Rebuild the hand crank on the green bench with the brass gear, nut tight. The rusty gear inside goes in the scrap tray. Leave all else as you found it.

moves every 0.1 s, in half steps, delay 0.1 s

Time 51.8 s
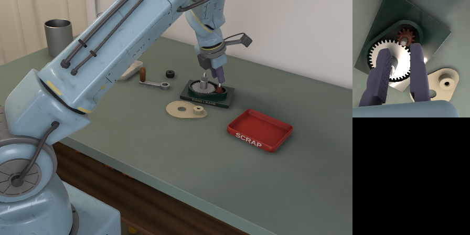C534 R539619473533593516544500410024e509528398

R505530503
R502522500500500500493
R498512502
R497504505
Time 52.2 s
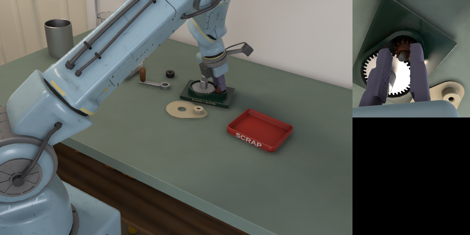C534 R541625474533593516544500410021e511531400

hold
hold
R500500500500500500483
hold
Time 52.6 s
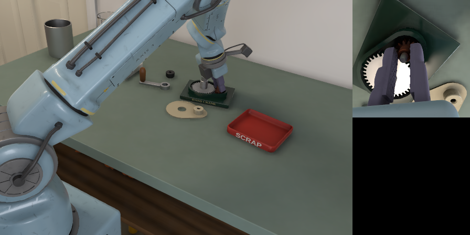C534 R540625474533593516544500410017e511532401

hold
hold
R500496500
R500484500
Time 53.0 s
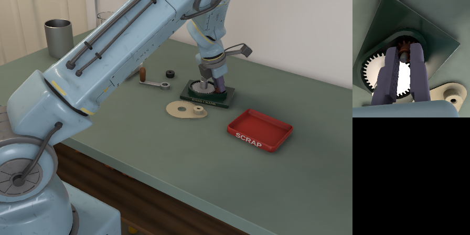C534 R540625474533593516544500410014e511532401

R500470500
R500462500e495484485
R500456500e495484483
R505452493500502500500
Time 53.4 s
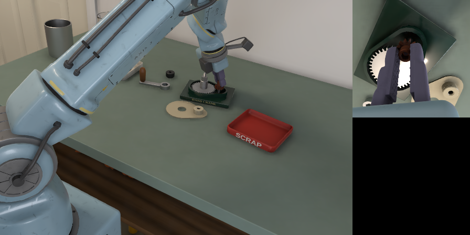C534 R540620474533593516544500410014e510529399

R509454482500504500500
R523474457500510500500
R537496432500514500500
R545510421500516500500
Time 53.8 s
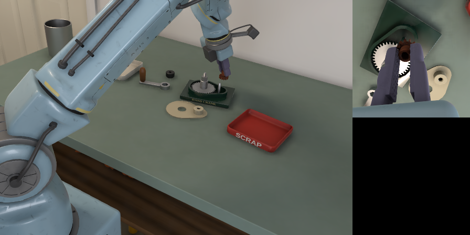C534 R543611469534593515541500409014e508524393

R547516412500518500500
R549518410500520500500e516492450
R547518412498520500500
R546524415498518500500
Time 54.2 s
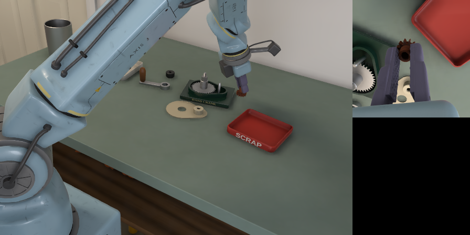C534 R553614451536593511528500404014e511521383

R543532421500516500500
R531548446500512500500
R514556475500506500500
R503546493
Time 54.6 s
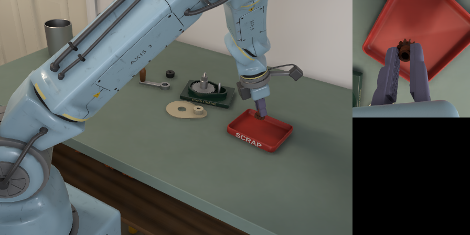C534 R561621435536593506516500401014e514523376

R502524498
R500510500
hold
hold
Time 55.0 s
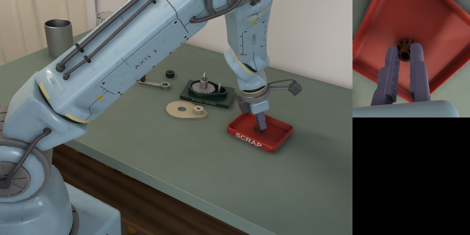C534 R562628434536593506516500401014e516525378

hold
R500500500500500500510
hold
hold
hold
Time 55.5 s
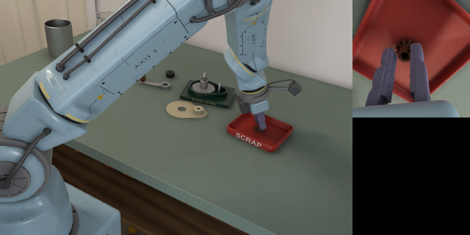C534 R562628434536593506516500401024e516525378

R500488500
R500468498
R489452504500498500500
R467444520500492502500e476472488
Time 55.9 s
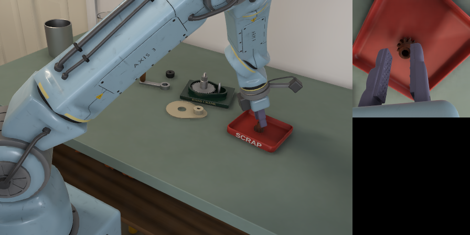C534 R562625433536593506516500401024e515524377

R442454539498484502500e473474499
R422478551498480502500e475482519
R409496561498478502500
R407500561498476502500
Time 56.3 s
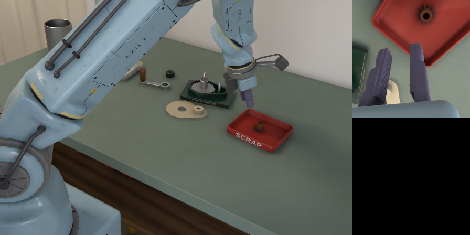C534 R550616441534593509526500403024e509518377

R409500559498476502500
R409500559500478502500
R409500559500478502500e484500535
R407500559500476502500
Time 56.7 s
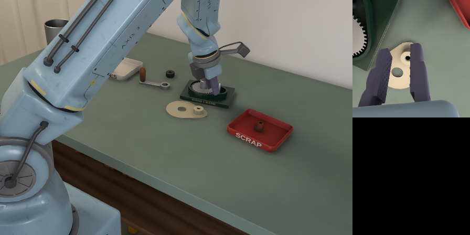C534 R530616454531594514542499409024e503516386

R409502559500476502500
R409502561500476502500
R411500559500478502500
R409500561500478500500e478512547
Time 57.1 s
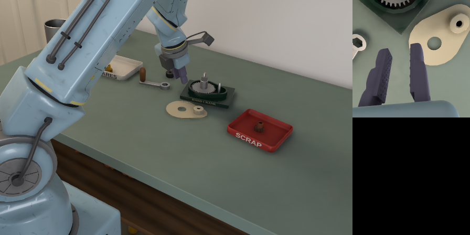C534 R510616468527594519558500419024e499517395

R407500561502476500500e478514549
R409500559502476500500e474514549
R409498559502476500500e470514550
R409500559502476500500e468518550
